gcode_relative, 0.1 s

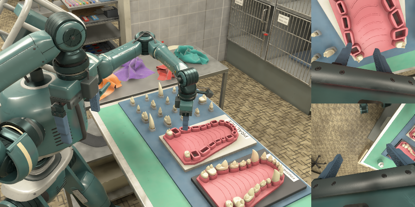R 299 -186 477, 0 0 -100, 0 100 0, 110. L 403 337 118, 0 -1 -100, 20 -98 1, 54. Base. Camera 654 -656 910, -29 77 -57, 94 35 -1

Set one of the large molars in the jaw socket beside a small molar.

T2 G91 G1 X-9.1 Y26.1 Z0.0 A0.3 B-0.4 C-4.8 S53.6
